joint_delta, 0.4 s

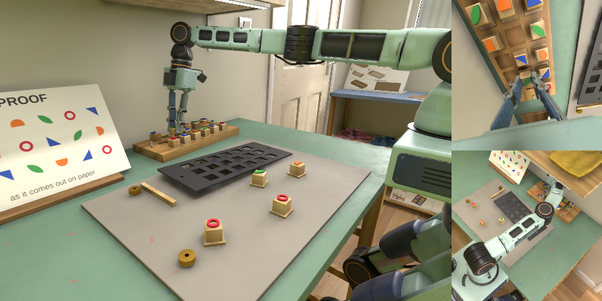R joints 11 86 93 41 -79 89 -63, 705 173 71, -1 21 -98, -100 -6 -1, 25. Torso joints 319. Base. Camera 27 672 301, 63 -69 -36, -74 -67 0

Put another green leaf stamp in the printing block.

R501507494504500490500489 B500500500
